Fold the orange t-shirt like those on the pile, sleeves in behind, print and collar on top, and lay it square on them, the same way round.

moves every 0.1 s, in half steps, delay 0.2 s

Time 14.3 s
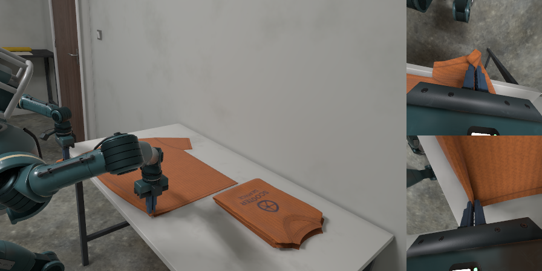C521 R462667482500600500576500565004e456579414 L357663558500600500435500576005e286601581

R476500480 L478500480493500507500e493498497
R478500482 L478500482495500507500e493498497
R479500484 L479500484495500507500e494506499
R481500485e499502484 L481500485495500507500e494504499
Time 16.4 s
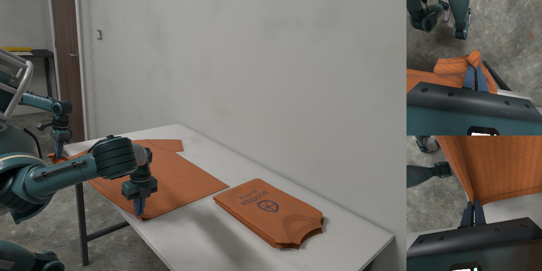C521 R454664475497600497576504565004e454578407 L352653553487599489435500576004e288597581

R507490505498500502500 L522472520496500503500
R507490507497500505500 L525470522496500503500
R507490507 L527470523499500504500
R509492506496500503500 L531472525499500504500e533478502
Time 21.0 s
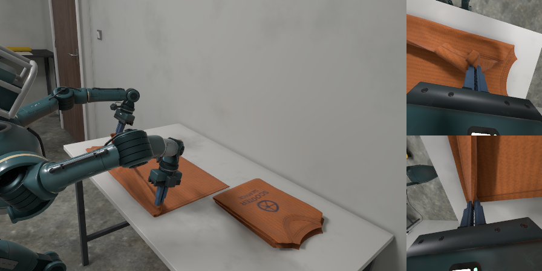C521 R469662487481597484574525563004e460581428 L403646597471593476435500576003e352595577

R483500487 L483502485 B512500500
R480500483 L480500483 B513500500
R478500482 L479498484 B513500500
R478500482e500502478 L478500482 B514500500
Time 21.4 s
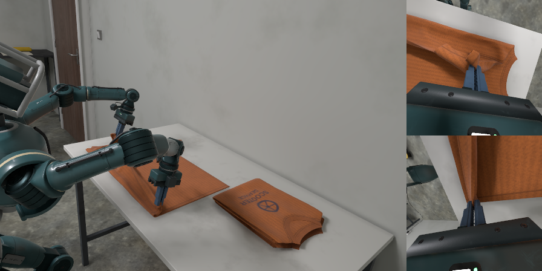C521 R469662487481597483574525563004e463581428 L404646597471593476435500576003e350594582

R476500482498500502500 L476500480 B515500500
R476500480 L476500480 B516500500
R476500480 L476500480 B516500500
R476500480 L476500480 B516500500
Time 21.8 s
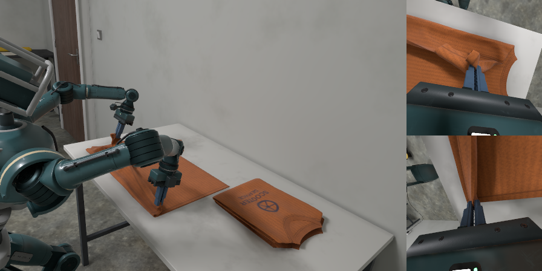C521 R469662487480597483573526563004e469580428 L403646597471593476435500576003e347592590

R475500478 L476500480 B516500500
R476500480 L476498480e470488504 B516500500
R474500481 L475498478 B516500500
R476500480 L475500478 B516500500
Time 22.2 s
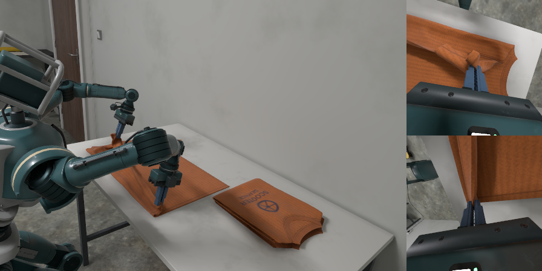C521 R469662487480597483573526563004e472579427 L404646597471593476435500576003e346592595

R478500480 L476500482 B516500500
R476500480 L476500482 B516500500
R476498482 L478500480 B515500500
R479500484 L478500482 B514500500
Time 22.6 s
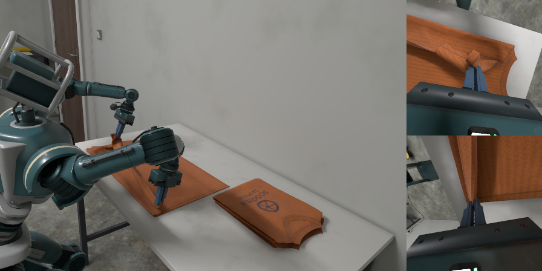C521 R469662487480597483574526562004e478578428 L404646597471593476435500576003e345591602

R479500484 L479498484 B513500500
R480500483 L481500485 B512500500
R483500485 L483500485 B512500500
R485500487 L485500487 B511500500
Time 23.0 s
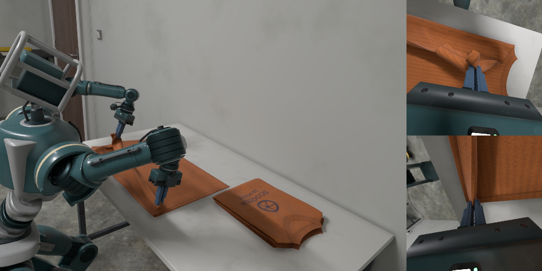C521 R469662487480596483574526563004e481578428 L404646597471593476435500576003e345591607

R486500489 L486500489 B510500500
R488500490 L486500490 B508500500
R488498490 L488498492 B507500500
R490498492e500508488 L492498491 B506500500
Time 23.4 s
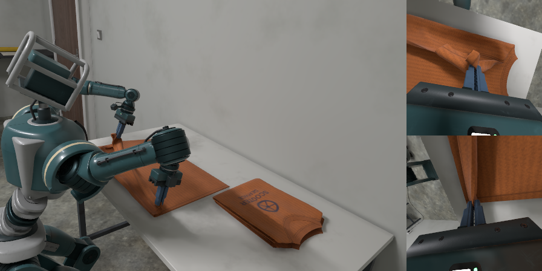C521 R469662487480596483574526562004e484578428 L404646598471593476435500576003e345591610

R493500495e502508489 L495500493 B504500500
R495502497e501502494 L495500497 B503500500
R498500498 L496500499
hold
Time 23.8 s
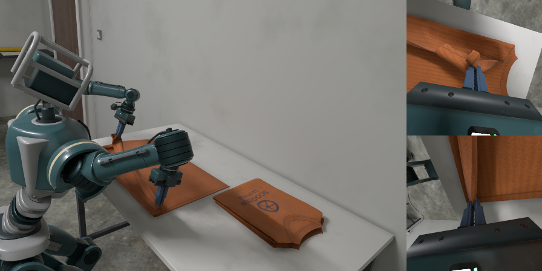C521 R469662487480596483573526562004e485579428 L404646597471593476435499576003e345591611

hold
hold
hold
hold
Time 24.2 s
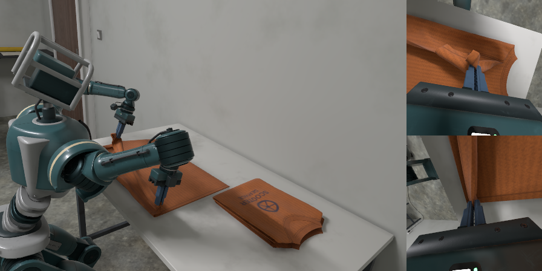C521 R469662487480596483574526562004e485579428 L404646597471593476435500576003e345591611

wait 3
R500500498498500502500 L498500498498500502500
R498500498497500505500 L495498495495500505500
R498502500495500505500 L493498493494500509500
R498502498495500505500 L491500494492500510500
R498500498495500507500 L490500492490500510500
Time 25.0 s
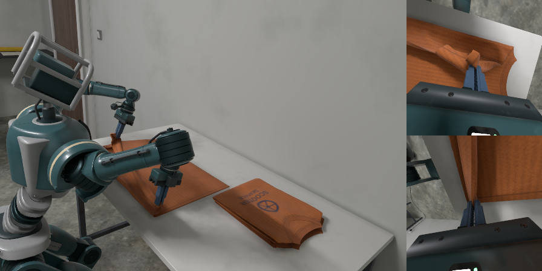C521 R469662487478595481573530562004e486579429 L403646596468591473435499576003e346591611

R498500498493500507500 L490498490490500512500
R500502498493500507500 L490498492490500512500
R500502498493500507500 L488500492490500512500
R497500496493500507500 L488500492490500512500
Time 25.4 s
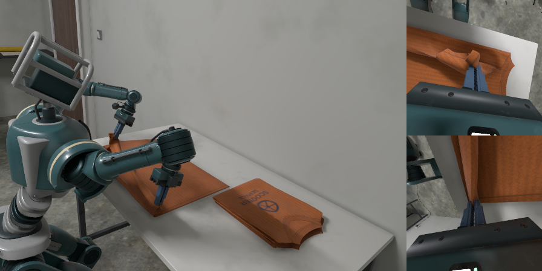C521 R469662487473593476571536560004e487580432 L401645595460585466435500576003e348593611

R498500498495500507500 L490498492490500512500
R498500498495500507500 L490498492492500512500
R498502498495500507500 L490500492492500510500
R498502498495500507500 L493500493493500507500
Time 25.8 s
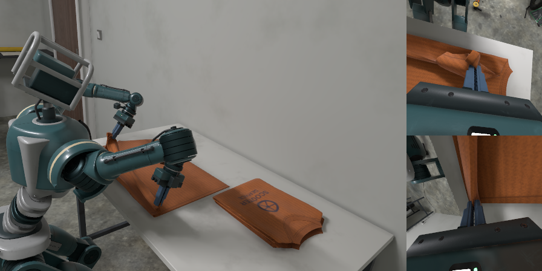C521 R468662487467590472569543558004e488580434 L398645593453579460435500576003e350594612

R500500498495500505500 L493500495493500507500
L495500497
hold
hold
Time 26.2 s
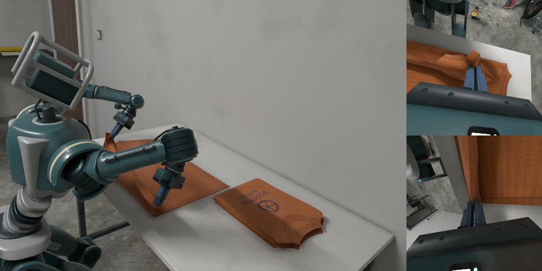C521 R468663486464588469567547557004e488581435 L397645592449574457435500576003e351595612

hold
hold
hold
L500500498
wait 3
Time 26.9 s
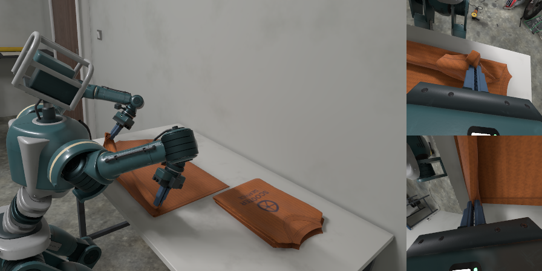C521 R468663486464588469567547557004e488581435 L397645591449574457435500576003e351595612

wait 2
L507502505
R502502502498500502500 L512506512
L517510515498500502500
R502504502498500502500 L520514517
R503504504496500503500 L521516516500500502500e528504497
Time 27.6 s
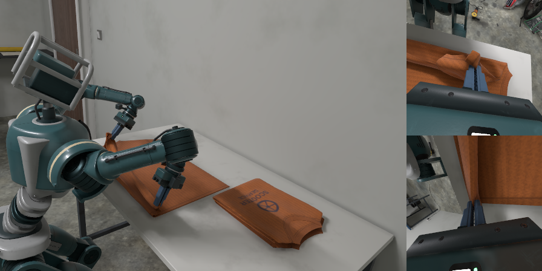C521 R468663486464588469567548557004e488581436 L398646593449574457435500576003e352595612

R503504504497500505500 L522518518500500502500e530506496
R502504502497500505500 L522520518498500502500e530510496
R504504501 L520522517e528512497
R505502503496500503500 L520524517e526514497
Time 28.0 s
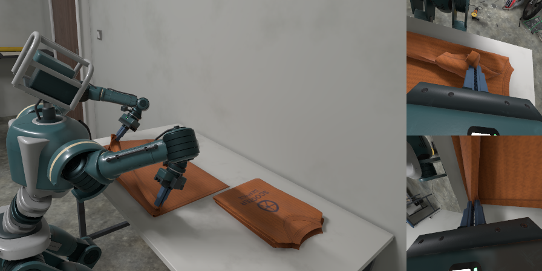C521 R469664487461586467566551556004e489582439 L403650597447573456435500576003e360597611

R503502504497500505500 L519526515498500500500e526512495
R503504504497500505500 L517528513e524512495
R502504502 L514528511500500502500e522516496
R502504502498500502500 L512526510
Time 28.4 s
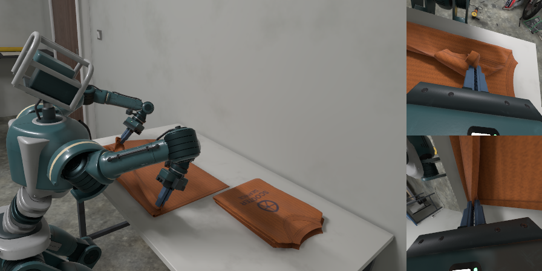C521 R469664488459584465564554554004e490583441 L408655601447571454435501576003e366600610

R502504502496500503500 L510526508
R502502502496500503500 L508524509500500500500
R502502502498500502500 L505520507
L505510503
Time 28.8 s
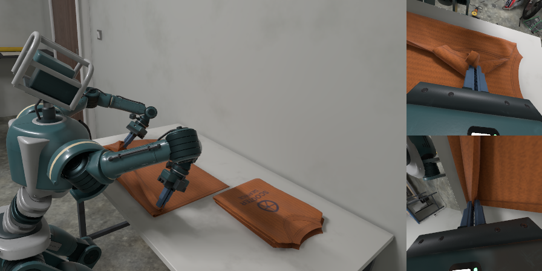C521 R470665488457582463563557553004e490583443 L410661603446571454435500576003e370604610

hold
hold
hold
R500500502502500498507 L500500500500500500511
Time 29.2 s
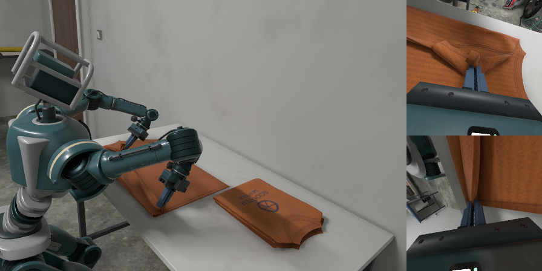C521 R470666488456582463562557553004e491583443 L411663603446571454435500576003e371605609

R502498502503500495519 L500500500498500500526
R505498503505500495500
R505500505505500495515 L500500500500500500524
R507500505505500495500
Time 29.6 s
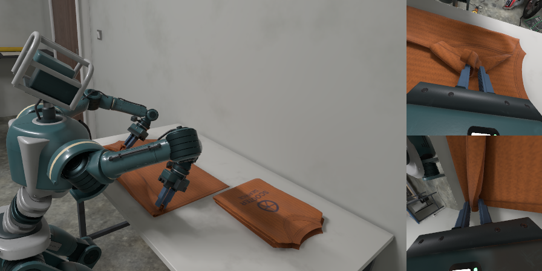C521 R470665488458584464564555554023e490583442 L411663603446571454435500576024e371605609

R507500507505500493510 L502500502500500500515
R510498508506500491500 L505500503
R512498510510500488508 L505500503500500500508
R514500510511500486500 L507498505
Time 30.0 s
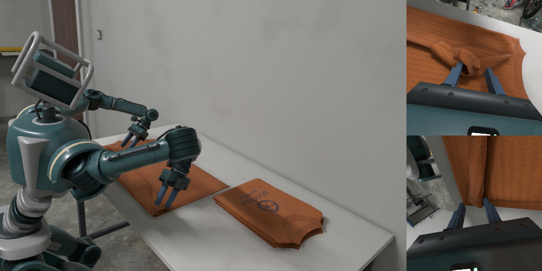C521 R472665490463588468567548557042e490582441 L411663604446571454435500576052e371605609

R514500511511500486500 L507498507
R510498508 L505500505
hold
R500500500502500500500
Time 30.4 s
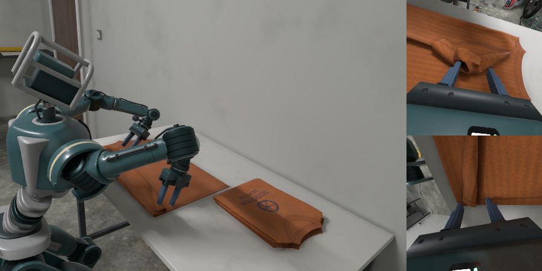C521 R475665492471593475571538560050e489580439 L413663605446571454435500576060e373606609

hold
R500500500500500500500
hold
hold
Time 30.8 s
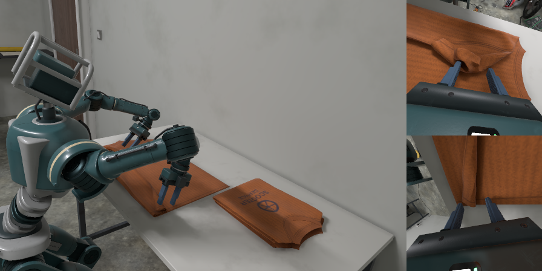C521 R475665492472593476571537560050e489580438 L413663605446571454435500576060e373606609

R500496500502500498500 L505494503502500498500
R498492500503500495500 L510488508505500495500
R498490500505500493500 L510486508505500495500
R500490500507500493500 L507486507505500495500
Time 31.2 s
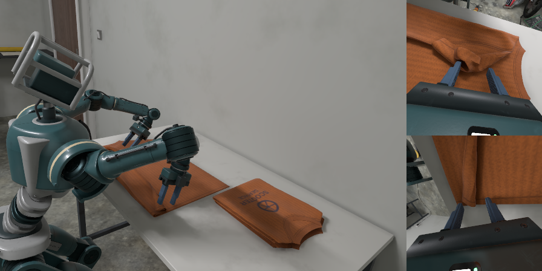C521 R475664492473594477571535561050e488580437 L414662606448572455435500576060e373605609

R500488500509500492500 L505484505507500493500
R498490498507500493500 L502482502506500491500
R496492499506500491500 L500480498508500488500
R496494499508500490500 L497480496512500488497
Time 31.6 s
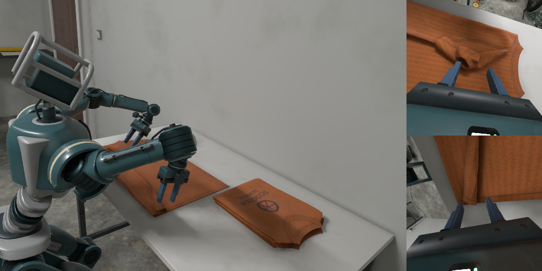C521 R475662492479596482573528562050e486578433 L415658607452577459435500576060e371602609

R493494497510500488500 L489476488515500483500e452464507
R491496496510500488500 L481474477516500479500
R491498496508500488500 L474478470518500476500
R491498498508500490503 L471486467518500478495
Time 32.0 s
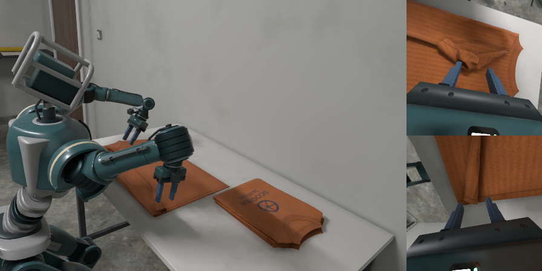C521 R473660492487599489575517564050e484577428 L413653604462587468435500576057e360595611

R489500498509500492500 L471494465516500479500
R489504496507500493500 L468502463514500479497
R491506496505500493500 L466510462514500479500
R491508496505500493500 L468516463515500481500
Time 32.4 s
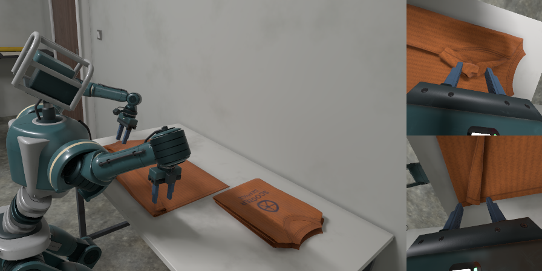C521 R471660491493600495576509565053e483577425 L407651597476595480435500576049e348592611

R491510498505500493500 L474520468515500481500
R494512499505500495503 L477522474515500481497
R496512501505500495500 L484522483511500486500e469504496
R498512500 L492522489508500490500
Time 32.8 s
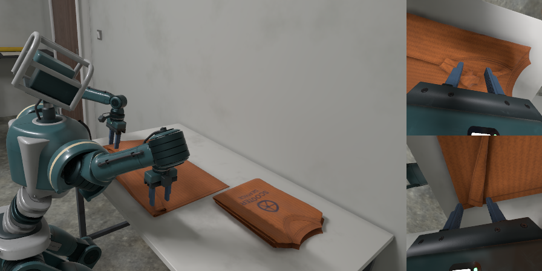C521 R469663490499600499576501565056e483577423 L400656589493600493435500576046e332595611

R500512500502500498500 L497526494507500493500
R500512502502500498500 L497528496505502493500
R500514502502500498500e507508503 L497528496503500495500
R500514500 L497528496503500495500
